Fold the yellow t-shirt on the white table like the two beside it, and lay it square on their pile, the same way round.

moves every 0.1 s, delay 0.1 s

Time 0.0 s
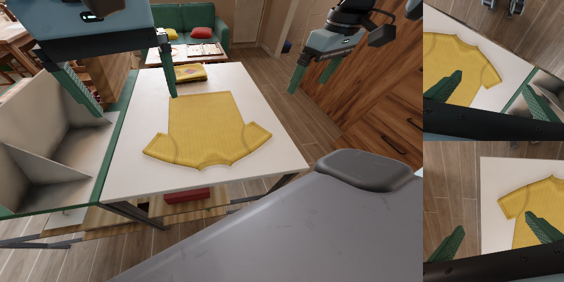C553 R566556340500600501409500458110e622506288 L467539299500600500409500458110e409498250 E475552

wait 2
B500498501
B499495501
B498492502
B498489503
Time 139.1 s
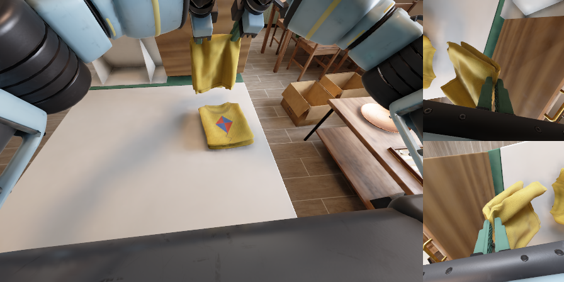C555 R517546390474575560513565425007e580531303 L486547384488576564483435574007e445520290 E494554

hold
hold
hold
L500500500501500501500
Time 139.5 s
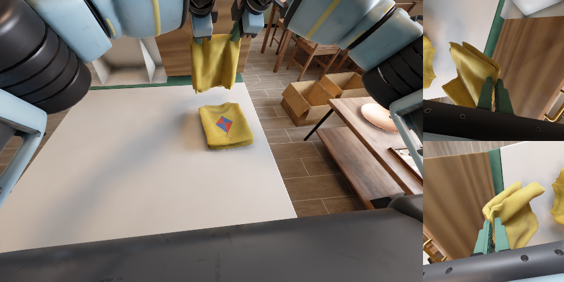C555 R517546390474575560513565425007e580531303 L486547384488576564483435574007e445520290 E494554

hold
L500500500500500500500
hold
L500500500
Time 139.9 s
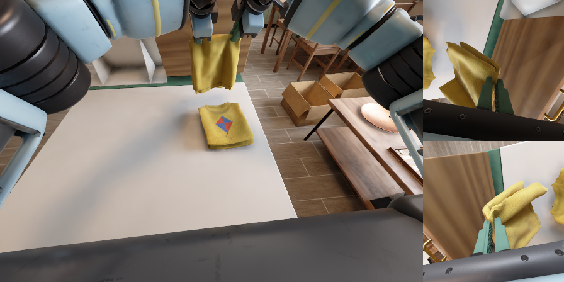C555 R517546390474575560513565425007e580531303 L486547384487575565483434573007e445520290 E494554

hold
hold
hold
hold
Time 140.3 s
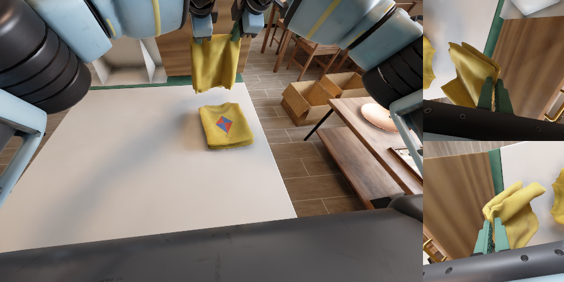C555 R517546390474575560513565425007e580531303 L486547384487575564483434574007e445520290 E494554

hold
R500505503501501499500 L500504502
R501510505501503498500 L499509505501499501500
R500513505501503498500 L499512505
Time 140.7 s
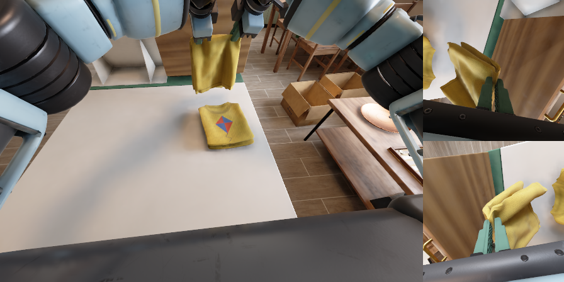C555 R517547390475575561513565425007e580531303 L486547384487575564483434574007e445520290 E494554

R500512504 L499512504500499501500
R500512502500501499500 L499511503
R500512501500502499500 L500511501
R500513500e502502500 L500512500
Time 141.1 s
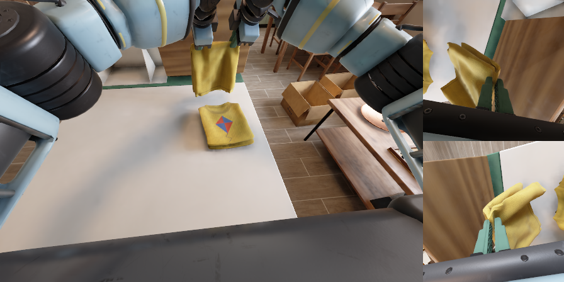C555 R517552392478575562512565425007e579534303 L486552386485575564483434573007e447523291 E494554

R500513499 L500512499
R501512497 L501512496
R502514494 L501513493e491502502
R502512491 L501512491e491500502
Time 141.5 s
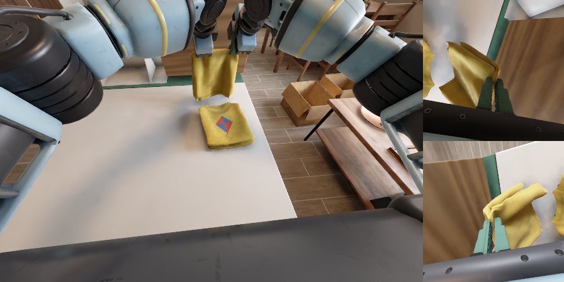C555 R517557392479575563511565425007e580536303 L486557385485575565483434573007e445526291 E494554

R502510489 L501509490
R503506488 L502506488
R503503486 L503504486
R504502483 L503502483
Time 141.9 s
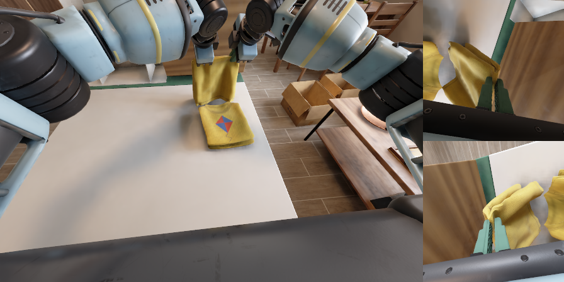C555 R518562387479575563511566425007e585538302 L486561381485575565484434573007e440525291 E494554

R503502482501500500500 L504501481501500500500
R504501481 L503501481
R504502480 L504502481501500500500
R504502481501500500500 L503502482
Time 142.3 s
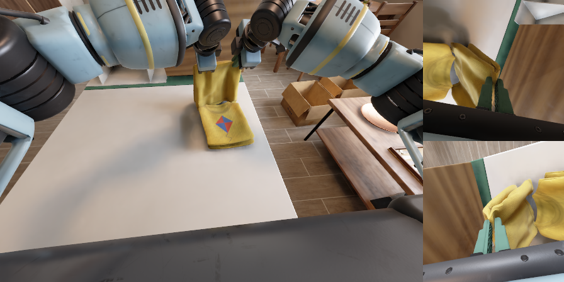C555 R519563379479574564511566426007e592540300 L488563373485574565483433572007e434524291 E494554

R503503483e513499494 L504502482
R503503483 L503502483501499501500
R503502483 L503503483
R504504484500500500500 L503504483
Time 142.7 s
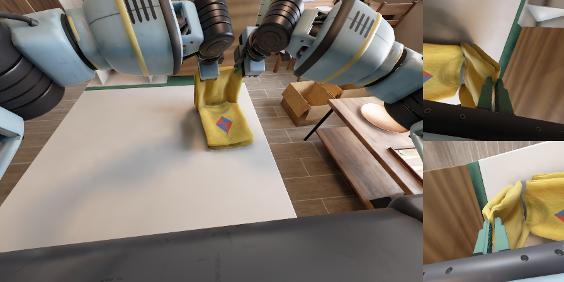C555 R521564371479573565511567427007e598541298 L490564365485573567483432571007e431524291 E494554

R503502484 L503503484
R503503485 L503503485500500500500e498496499
R503503486501500500500 L503502486
R502502491 L502501492
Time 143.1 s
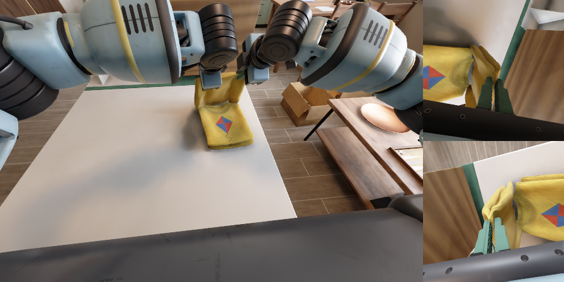C555 R522565364479573565511568427007e602541296 L491566358485573567484431571007e430523291 E494554

L500500498
hold
hold
hold
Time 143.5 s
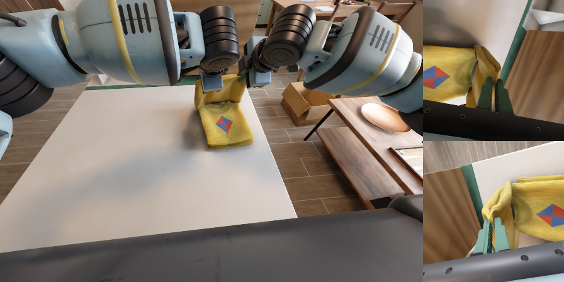C555 R523566361479573566511568428007e603542295 L492566355485573567483432571007e429522291 E494554

hold
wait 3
R502501495500499500500 L502501494501500500500
R504503490 L504502489
R504504488 L504504487501500500500
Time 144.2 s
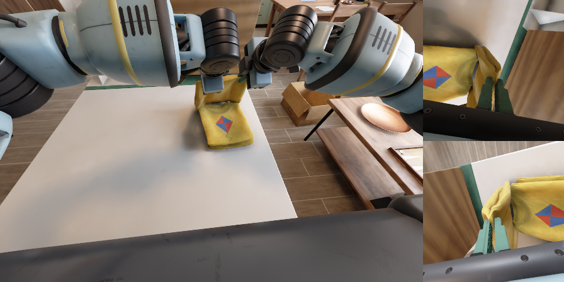C555 R523566360479573565511568428007e604542294 L492566354485572567484431571007e429522290 E494554

R504504487500500501500 L504505487501501500500
R503505487 L503506487501500500500
R503506487501500500500 L503506487
R503507486501500500500e510501494 L503507486501500501500
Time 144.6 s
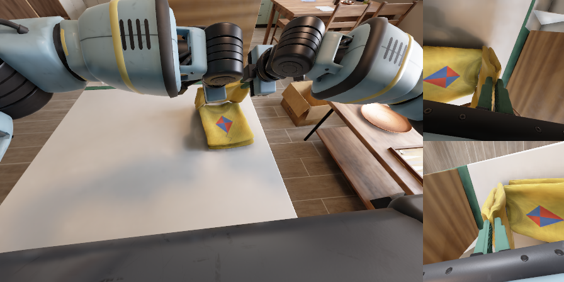C555 R525568354478572566511569428007e608543292 L494568348485571568484430570007e429523291 E494554

R504508485501500500500 L503508485502500501500
R504508485501500500500 L503509485
R503509486501500501500 L503510486501500500500
R503511486501499501500 L503511486e501500500
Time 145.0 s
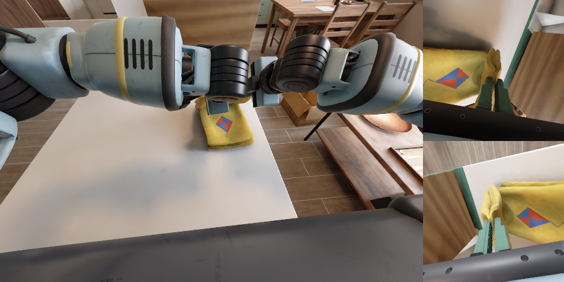C555 R526572348478571567511570429007e611544290 L495572342484570570484429568007e429524291 E494554

R503512485501499501500 L503512486501501500500e503502501
R504513486501499501500 L504512486502501500500e501504501
R503513487501498501500 L503514487
R503516486501498501500 L502516487501500500500
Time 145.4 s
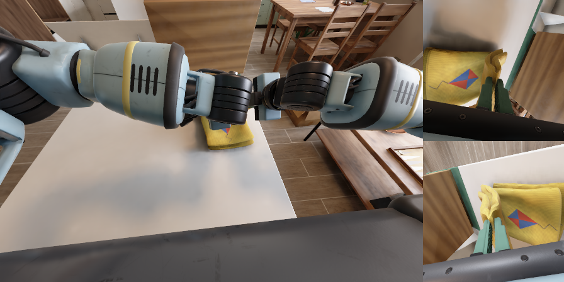C555 R528578342476570567511571430007e615547286 L497578335485568571485427567007e430525291 E494554

R502511488 L503512488502501500500
R502514488501499501500 L503514488502501500500
R502513489502498502500 L502514490
R502514490 L502514490501501500500
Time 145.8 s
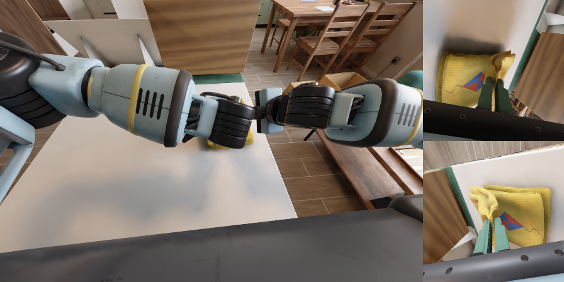C555 R529583336473568568511573432007e619551283 L498584330486567573486425565007e431529292 E494554

R502513491501499501500 L502514491502501500500
R502512492501499501500 L501513492
R502511492501499501500 L502512493501500500500
R501510493 L502511494501500500500
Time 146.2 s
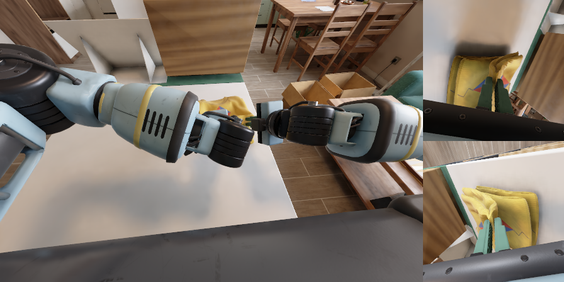C555 R530589333470566569511574434007e622555280 L499590326487565575486424564007e433533293 E494554

R501510494501500500500 L501510495501500500500
R501510496 L500509495501500500500
R501509497501500500500 L501509496
R500504498
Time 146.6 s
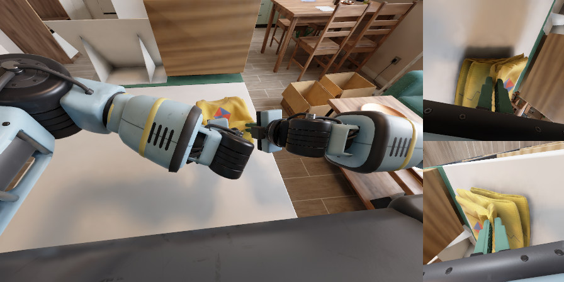C555 R530593330470565570511575435007e623557278 L499594324487564576486423563007e434536293 E494554

R500501499
L499500500
hold
hold
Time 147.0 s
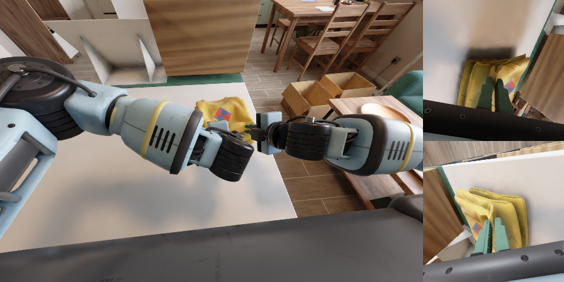C555 R530594330470564570511576436007e623558277 L499595324487564576486423563007e435537293 E494554

R501500498 L501499498501500500500
R501501496501500500500 L501499495
R501501495 L501500494
R500501495501500500500 L501501495501500500500e503497500
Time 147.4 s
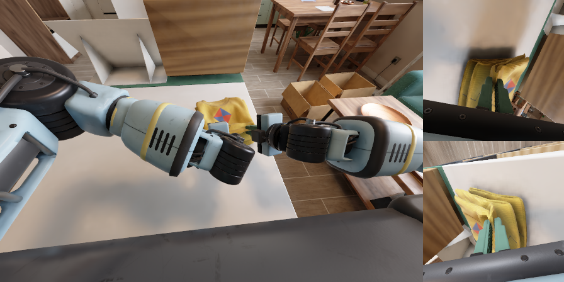C555 R530594329470564571511576436007e623559277 L500595322487563576486423562007e435537293 E494554

R500500495501500500500 L501501495
R501501495 L501501495501501500500
R501502495501499501500 L501503495501501500500
R500503496 L500504496
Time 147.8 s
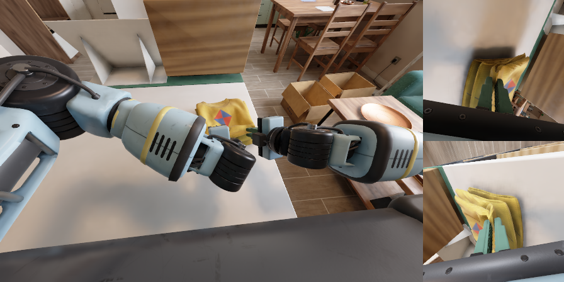C555 R531595327470563572511577437007e624559276 L500596320488562577487422561007e436536293 E494554

R500504497501500500500 L500504497501500500500
R500504497502500500500 L500504498
L501503499501500500500
L501501499
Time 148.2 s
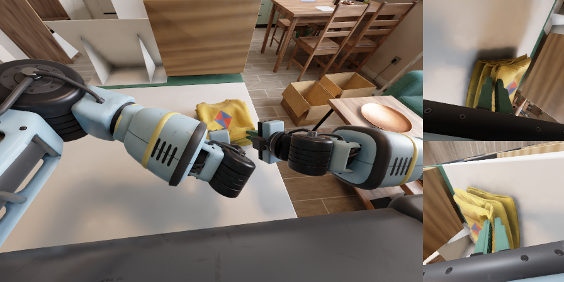C555 R531596325469561573511578439007e624561275 L500598319488561578487421560007e437538293 E494554

hold
hold
R500500500499500500507 L500499500500501500507
R500500500499499501516 L500498501500501500516
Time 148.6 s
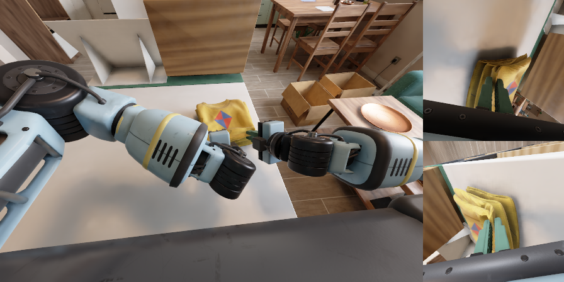C555 R531596325469561573511578439007e624561275 L500598319488561578487421560009e437538293 E494554

R500499500e501495500
R500499500500500500506 L500499500499500500504
R500498498499500500500 L500499498
R501499495498500499500 L501498495498500500500
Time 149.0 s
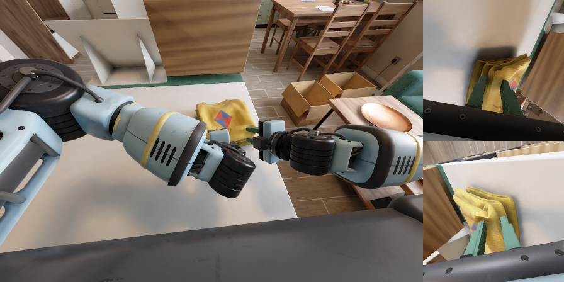C555 R531596325468561572510578438027e625559275 L500597319488561578487421560027e437537293 E494554

R502499492496500499500 L502499492496500499500
R502498490494500499500 L502499489494500499500
R502498489491500498500 L502498488491500498500
R503497487489500498500 L502498487489500498500
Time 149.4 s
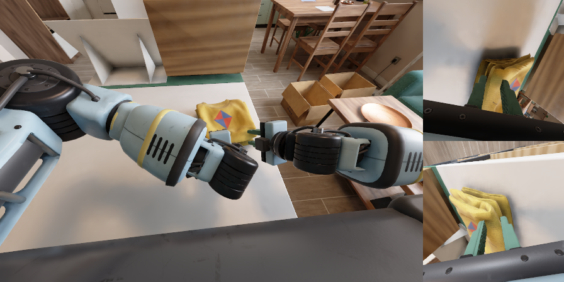C555 R531595321469567567512573432027e625558275 L501596315489567573486426566027e436537293 E494554

R504496487488500497500 L501497487488500498500
R505495488487500497500 L500494487487500497500
R506491490487500497500 L498491487487500497500e488495499
R508489492488500497500 L496489489488500498500
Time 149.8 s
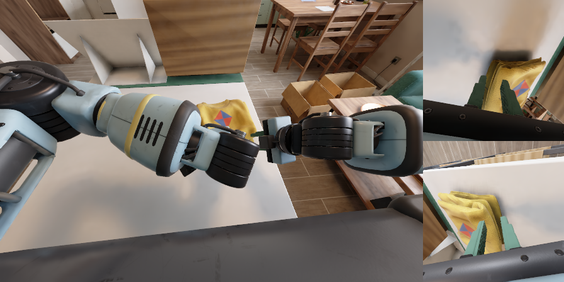C555 R533593316472580553514558420027e625553276 L501594309492580559483441579027e432538293 E494554

R506492495492500498500 L497492494493500499500
L499498498
L500500500499500500500
hold
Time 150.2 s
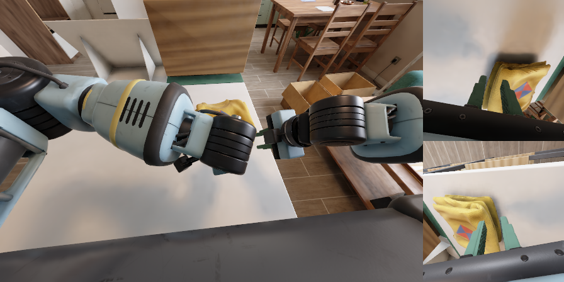C555 R535591314474585545516550415027e626549276 L501592307494585552483448584027e429536293 E494554

hold
R503494501499501499504 L496494499499500500504
R507489502498502498508 L491488498497500499508
R510486503497503498500 L487484498496500499500
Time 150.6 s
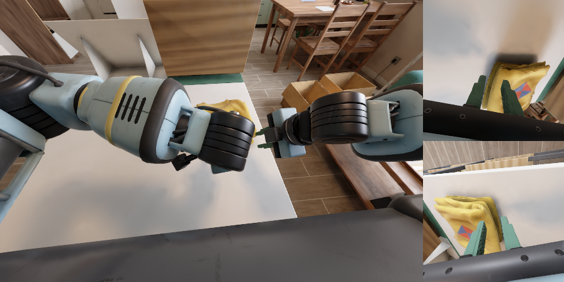C555 R536589314475586545515549414034e626549276 L499590307494586550482450585035e428536292 E494554

R512485504496503497504 L484484499495500499504
R514485505496503496500 L481484500495500499500
R515485505496503496505 L478484501494500499505
R517486506495502496500 L475486501493500499500
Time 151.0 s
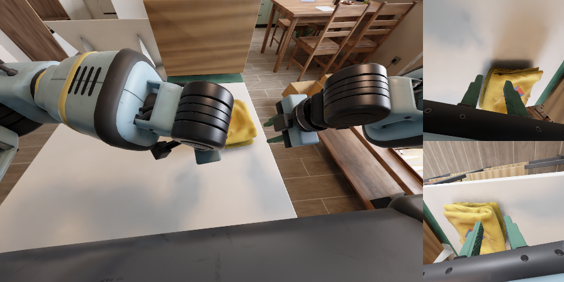C555 R542583316481589541514544411044e626545276 L492583306496590544482456588044e419533291 E494554

R519487507494501495505 L473487502493500499505
R521489509493500495500 L470488503493500499500e470494488
R522490511493500495504 L467488505493500500504
R523490512493500495500e502492498 L464489507493500500500
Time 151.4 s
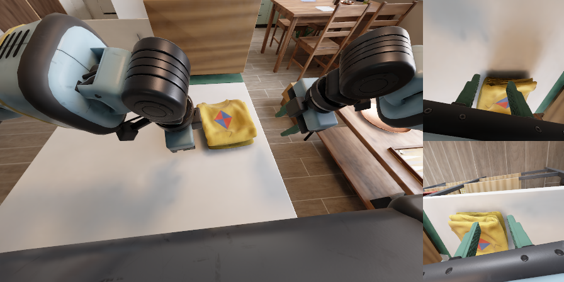C555 R551577319488594532515534407053e628541274 L479577307497594534481467592053e406531286 E494554

R523491513493499495504e501493499 L463491508493499499504
R523492513494499495500e501494499 L464493508493499499500
R522494513495500496503 L465495508493500500503
R521496513495500496500 L467496508494500500500
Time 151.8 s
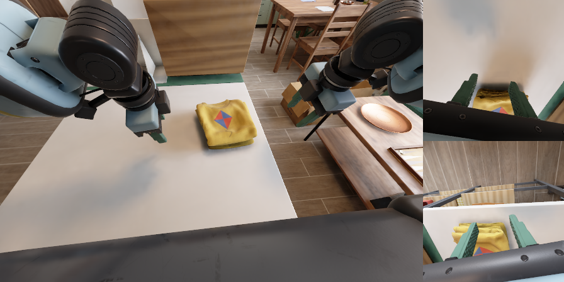C555 R561573325494597523518523404060e628538274 L463573310498597523480477595060e392531279 E494554

R518496511496500497500 L471496508496500500500
R510498507498500498500 L483498505498500500500
L495500501
L500500500
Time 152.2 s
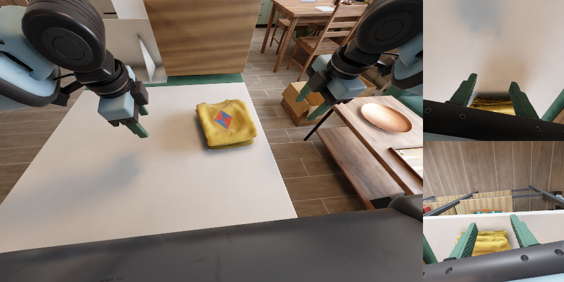C555 R567572329498598517519518403060e628538274 L453572313499598518480482596060e385532274 E494554

L500500500
hold
hold
hold
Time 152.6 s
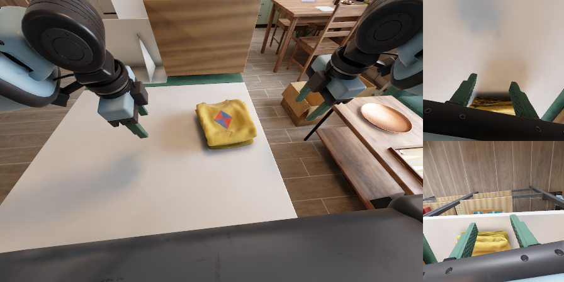C555 R567572329498598518519518403060e628538274 L453572313499598518480482596060e384532274 E494554

hold
hold
hold
hold
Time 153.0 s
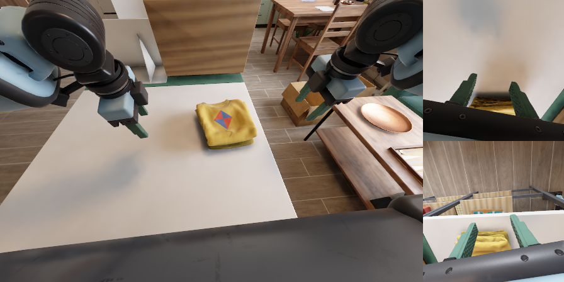C555 R567572329498598518519518403060e628538274 L453572313499598518480482596060e384532274 E494554

done
